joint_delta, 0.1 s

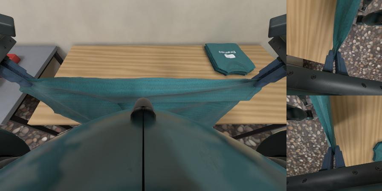R joints 132 83 -104 136 -70 103 -35, 288 -310 1194, 8 -1 -100, 100 0 8, 6. L joints 132 84 -103 136 110 -103 -36, 289 312 1195, 10 0 -100, -100 0 -10, 7. Torso joints 503. Base. Head 0 57. Camera 99 0 1417, 54 0 -84, 0 -100 0

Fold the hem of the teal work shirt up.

R493472445465455454477501 L462471477465454542481501 E500499
